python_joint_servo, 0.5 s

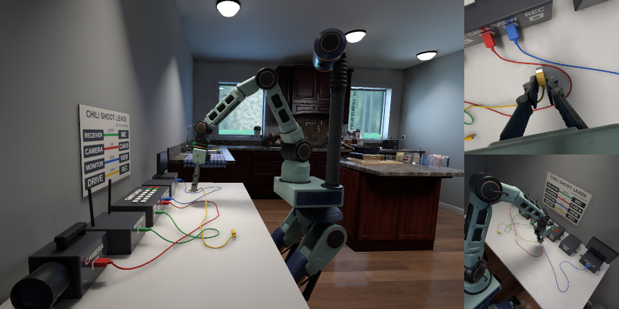R joints -20 25 -32 113 26 39 -23, 508 -35 91, 15 3 -99, -6 -100 -4, 16. Torso joints 317. Base. Camera 474 1039 352, -13 -99 -10, -99 13 2
arm.servo_j([-0.357, 0.439, -0.551, 1.977, 0.451, 0.681, -0.410])
arm.gripper.move(0.016)
torso.move(0.317)
base.move(0.000, 0.000, 0.000)

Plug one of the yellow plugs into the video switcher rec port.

arm.servo_j([-0.252, 0.579, -0.497, 1.810, 0.508, 0.722, -0.462])
arm.gripper.move(0.009)
